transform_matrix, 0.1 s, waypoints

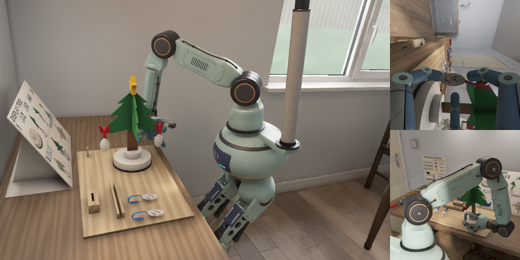R 313 -54 881, 10 99 -4, 48 -1 88, 49, tips 0 -32 133, 28 16 133, -28 16 133. Base. Camera 666 949 1372, -42 -82 -39, -90 42 9
matrix: -0.873 0.477 0.101 0.313 0.107 -0.015 0.994 -0.054 0.476 0.879 -0.038 0.881; gripper: 0.049; thumb: 0.000 -0.032 0.133; index: 0.028 0.016 0.133; middle: -0.028 0.016 0.133
base: 0.000 0.000 0.000

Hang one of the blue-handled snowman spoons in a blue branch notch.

matrix: -0.741 0.624 0.250 0.294 0.290 -0.039 0.956 -0.073 0.606 0.781 -0.152 0.916; thumb: 0.000 -0.033 0.134; index: 0.029 0.016 0.133
base: 0.000 0.001 0.000
